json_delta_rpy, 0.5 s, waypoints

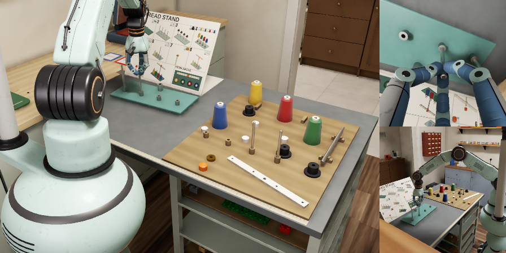R 537 307 123, 1 4 -100, 8 100 4, 3, tips 0 -8 146, 9 5 147, -9 5 147. Base. Camera -457 -629 707, 69 49 -53, 57 -82 -2

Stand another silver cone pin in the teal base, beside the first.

{"arm": {"position": {"x": 1.5, "y": -11.1, "z": 30.0}, "rotation": {"roll": -0.1, "pitch": -0.1, "yaw": 0.0}, "grip": 0.18, "thumb": {"thumb_x": 0.0, "thumb_y": -14.9, "thumb_z": 0.3}, "index": {"index_x": 11.7, "index_y": 7.1, "index_z": 0.3}, "middle": {"middle_x": -11.8, "middle_y": 6.9, "middle_z": 0.4}}, "base": {"forward": -0.1, "left": -0.1, "turn_left": 0.0}}
